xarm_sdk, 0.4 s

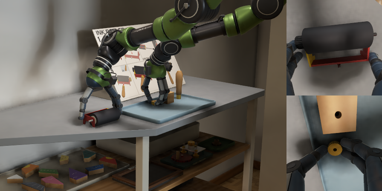R 612 58 23, 0 0 -100, -100 1 0, 23, tips 0 -20 145, 12 20 147, -12 19 147. L 625 322 30, -8 4 -100, 20 98 3, 124, tips 0 72 145, 12 -71 146, -12 -67 147. Base. Camera -483 1368 473, 64 -73 -25, -75 -66 1
right.set_servo_cartesian([612.4, 58.1, 23.1, 180.0, -0.1, -90.3])
right.set_gripper_position(154)
right.move_thumb(0.0, -20.3, 145.3)
right.move_index(11.5, 19.8, 146.7)
right.move_middle(-11.5, 19.4, 146.6)
left.set_servo_cartesian([624.5, 322.2, 29.9, 178.5, -4.9, 168.8])
left.set_gripper_position(835)
left.move_thumb(0.0, 72.2, 144.9)
left.move_index(11.5, -70.6, 146.1)
left.move_middle(-11.5, -67.0, 146.7)
base.move(0.0, 0.0, 0.0)

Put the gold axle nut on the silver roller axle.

right.set_servo_cartesian([612.1, 57.9, 23.1, 179.9, -0.1, -90.3])
right.set_gripper_position(28)
right.move_thumb(0.0, -13.7, 143.8)
right.move_index(11.5, 13.7, 145.1)
right.move_middle(-11.5, 13.3, 145.1)
left.set_servo_cartesian([624.4, 321.8, 30.2, 178.5, -4.9, 168.7])
left.set_gripper_position(815)
left.move_thumb(0.0, 72.8, 145.2)
left.move_index(11.5, -70.3, 146.8)
left.move_middle(-11.5, -59.1, 146.7)
base.move(0.0, 0.1, 0.0)
